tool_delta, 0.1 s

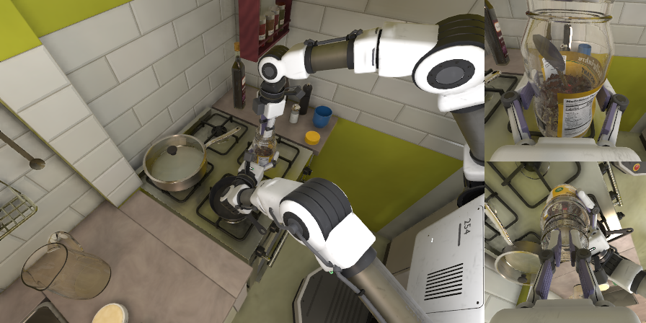R 61 498 493, -5 100 -3, 44 0 -90, 11. L 65 598 502, 47 2 88, 88 0 -47, 76. Camera 773, -2 80 61, 100 2 0

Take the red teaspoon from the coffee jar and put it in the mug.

R500501529500500499500 L501500500500500500490
